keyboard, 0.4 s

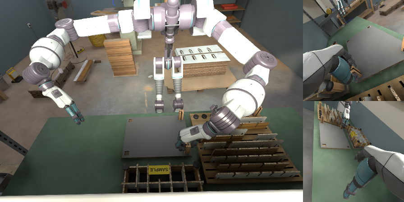R -456 585 512, 0 100 0, 75 0 -66, 119, tips 21 -14 152, 30 130 154, 6 130 155. L 141 694 364, 1 100 -1, 100 -1 4, 23, tips 21 -35 153, 31 -77 155, 6 -79 155. Base. Camera 772, -4 71 70, 100 6 0

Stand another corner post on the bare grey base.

L> z12 thumb 0 5 0 index 0 -9 -1 middle 0 -5 0
